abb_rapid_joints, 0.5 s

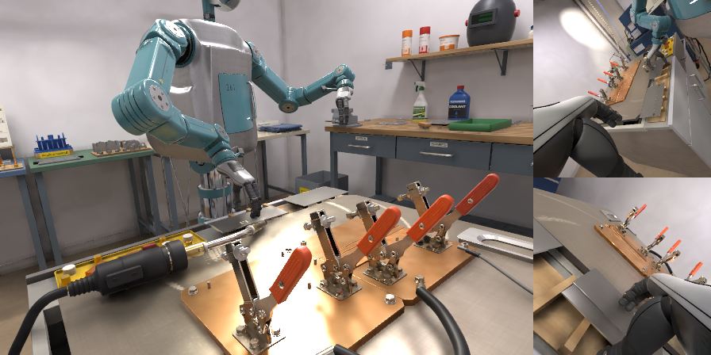R joints 42 55 -107 133 -11 -98 126, 268 -257 821, 7 -4 -100, 87 -49 8, 71, tips 15 4 125, 21 89 126, 4 90 126. L joints 24 49 -7 102 93 -86 -55, 424 284 1007, 4 -17 -98, -24 96 -18, 96, tips 15 12 123, 21 -106 124, 4 -106 125. Torso joints 372. Base. Camera 670 -1003 1119, -40 88 -24, 92 40 -6
T_ROB_R: MoveAbsJ [42.0,54.6,-107.5,132.5,-10.7,-98.2,125.6], vmax, fine, tool0;
T_ROB_R: g_MoveTo 70.7;
T_ROB_R: Set_thumb [14.7,4.1,124.8];
T_ROB_R: Set_index [20.8,89.3,125.8];
T_ROB_R: Set_middle [4.4,90.2,125.6];
T_ROB_L: MoveAbsJ [24.3,48.7,-6.6,102.1,93.4,-86.2,-54.8], vmax, fine, tool0;
T_ROB_L: g_MoveTo 96.0;
T_ROB_L: Set_thumb [15.1,12.0,123.1];
T_ROB_L: Set_index [21.2,-105.6,124.2];
T_ROB_L: Set_middle [4.1,-106.2,125.3];
Set_torso [371.9];
Set_base [0.0,0.0,0.0];

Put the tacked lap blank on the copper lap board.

T_ROB_R: MoveAbsJ [42.4,55.3,-106.4,133.4,-10.0,-99.4,125.5], vmax, fine, tool0;
T_ROB_R: g_MoveTo 95.5;
T_ROB_R: Set_thumb [14.7,-9.1,124.3];
T_ROB_R: Set_index [20.9,101.6,125.9];
T_ROB_R: Set_middle [4.4,103.1,125.6];
